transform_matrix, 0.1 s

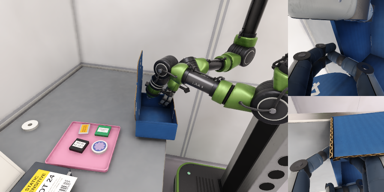R 413 -59 37, 37 11 -92, -10 99 8, 6, tips 0 -10 144, 12 13 145, -12 13 146. L 474 -64 84, 16 -77 -62, 31 64 -70, 0, tips 0 -6 139, 12 -8 147, -12 -8 147. Base. Camera 412 665 512, 11 -84 -53, -98 -17 6
right matrix: -0.925 -0.099 0.366 0.413 -0.063 0.992 0.109 -0.059 -0.374 0.077 -0.924 0.037; gripper: 0.006; thumb: 0.000 -0.010 0.144; index: 0.012 0.013 0.145; middle: -0.012 0.013 0.146
left matrix: -0.936 0.314 0.159 0.474 0.084 0.638 -0.766 -0.064 -0.342 -0.703 -0.623 0.084; gripper: 0.000; thumb: 0.000 -0.006 0.139; index: 0.012 -0.008 0.147; middle: -0.012 -0.008 0.147
base: 0.000 0.000 0.000

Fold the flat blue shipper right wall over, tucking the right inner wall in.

right matrix: -0.926 -0.100 0.364 0.413 -0.063 0.992 0.111 -0.057 -0.373 0.080 -0.925 0.036; gripper: 0.000; thumb: 0.000 -0.004 0.142; index: 0.012 0.013 0.144; middle: -0.012 0.007 0.144
left matrix: -0.941 0.304 0.147 0.469 0.087 0.639 -0.764 -0.063 -0.326 -0.707 -0.628 0.067; thumb: 0.000 0.003 0.144; index: 0.012 -0.004 0.145; middle: -0.012 -0.003 0.146
